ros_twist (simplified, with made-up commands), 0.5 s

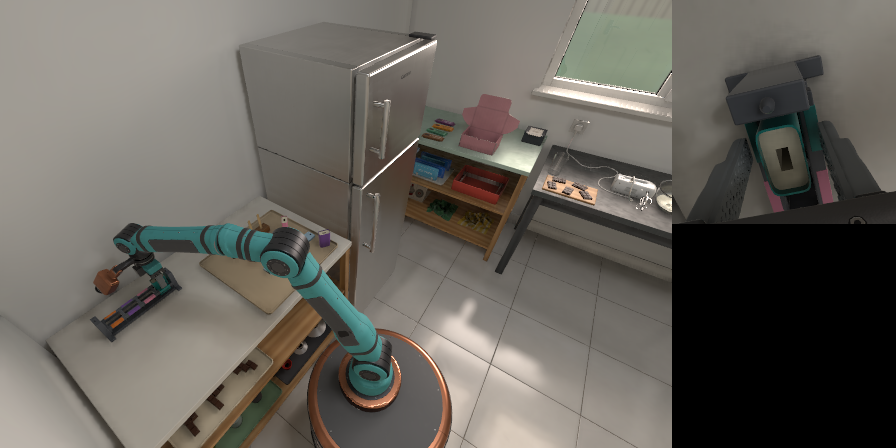R 706 533 869, 0 0 -100, -96 -29 0, 52. Base. Camera -299 444 1835, 59 -45 -67, -60 -80 0

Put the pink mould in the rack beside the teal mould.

twist: {linear: {x: 0.000, y: -0.002, z: 0.084}, angular: {x: 0.00, y: 0.00, z: 0.01}}
gripper: {position: 0.052}
cmd_vel: {linear: {x: 0.000, y: 0.000}, angular: {z: 0.000}}
